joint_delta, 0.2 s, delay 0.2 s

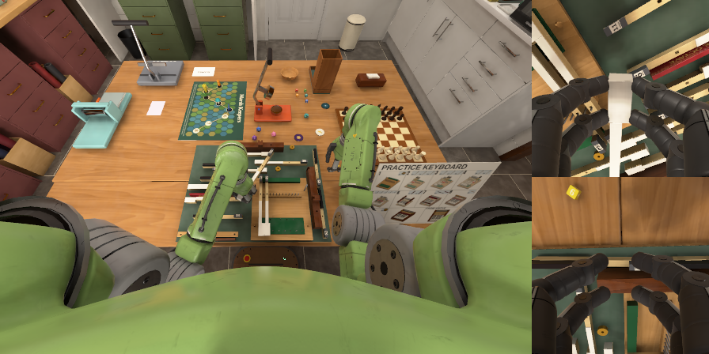R joints 12 -24 88 43 129 136 -63, 474 -280 933, 0 0 -100, -100 0 0, 21, tips 18 -18 146, 18 18 147, -18 18 147, -18 -18 147. L joints -23 -53 85 80 57 -146 -38, 344 91 933, 2 2 -100, 49 87 3, 16, tips 18 16 145, 18 -16 146, -18 -17 146, -18 15 146. Torso joints 739. Base. Head 0 63. Camera 95 -1 1566, 45 0 -89, 0 -100 0

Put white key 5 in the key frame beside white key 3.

R500501495502503496503501t500500500i500500500m500500500r500500500 L292451517550550450939485t500479490i500532484m500531484r500467482 T502 E500499
